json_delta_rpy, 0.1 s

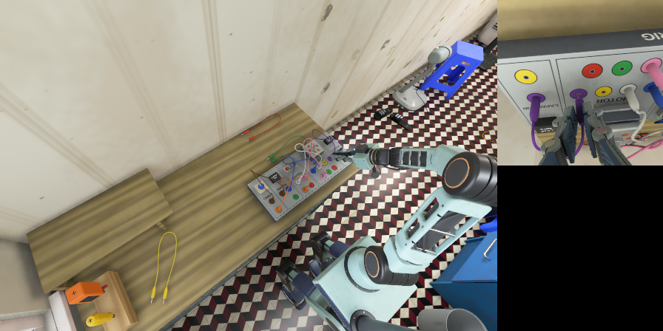R 418 -260 84, 63 7 -78, -19 98 -7, 11. Base. Camera 248 396 952, 36 -30 -88, -58 -81 4

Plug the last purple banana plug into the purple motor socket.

{"arm": {"position": {"x": 0.1, "y": -0.1, "z": -2.2}, "grip": 0.00}}
